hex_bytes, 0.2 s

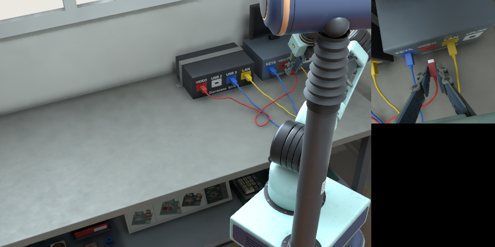R 351 1041 1648, -16 91 37, 92 1 38, 17. Base. Camera 1112, -2 61 79, 100 4 0

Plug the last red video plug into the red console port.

8428158637FA7FA817FFF800800800
